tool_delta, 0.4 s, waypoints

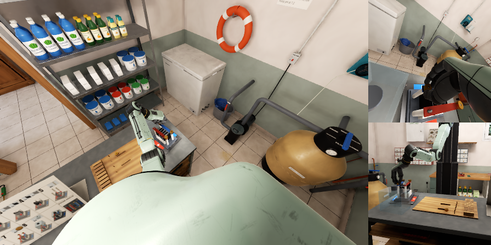R -193 779 552, 0 100 1, 94 0 35, 14, tips 19 39 148, 31 73 149, 7 72 148, -13 52 68. Base. Camera 940, 0 82 58, 100 0 0

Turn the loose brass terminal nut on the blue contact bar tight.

R501501499500500496486t499500500i500499500m500499500r500500500 B500500500
